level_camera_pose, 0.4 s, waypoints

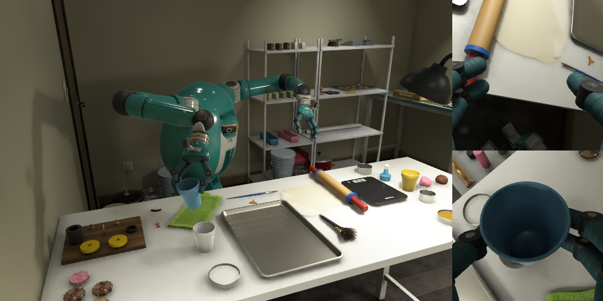R -121 445 940, -16 72 -67, -93 11 35, 55, tips 0 -38 146, 12 35 147, -12 33 146. L 355 451 1498, -5 70 -71, -81 -44 -38, 73, tips 0 46 146, 12 -45 146, -12 -44 147. Base. Camera 652, -1 33 94, 100 3 0
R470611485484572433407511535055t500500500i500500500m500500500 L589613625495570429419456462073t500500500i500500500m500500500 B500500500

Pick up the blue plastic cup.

R495600509514585449408530524040t500510499i500491499m500494500 L587605623496561421446432451074
